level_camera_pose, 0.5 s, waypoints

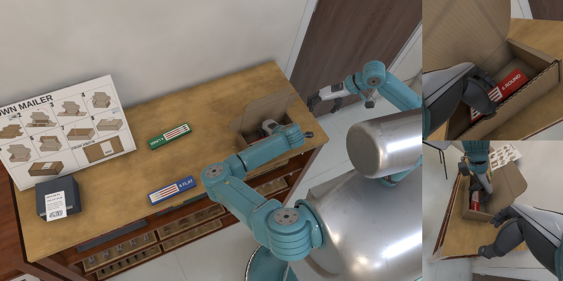R 441 1042 743, 0 100 0, -99 0 13, 62, tips 15 8 124, 21 86 125, 4 86 126. L 254 1146 672, 0 100 0, 45 0 -89, 39, tips 14 -17 124, 21 -71 125, 4 -72 125. Base. Camera 1964, 3 87 50, 100 -3 0
R610761436500600500401500513062t500500500i500500500m500500500 L564787418500600500545500411039t500500500i500500500m500500500 B500500500

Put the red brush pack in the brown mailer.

Rt501500500 L564783418500600500545500411044i500497500m500496500
